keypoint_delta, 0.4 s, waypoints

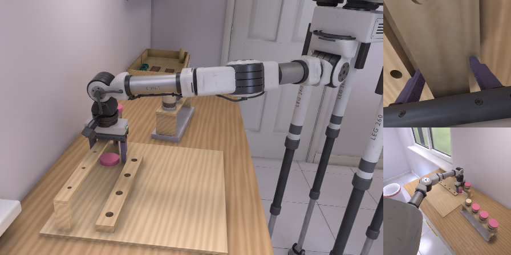R -208 487 822, 1 99 14, -100 0 7, 74. Base. Camera 515, 3 42 91, 100 -7 0

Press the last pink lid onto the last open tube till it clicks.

R500500500477500501523500498 B500500500
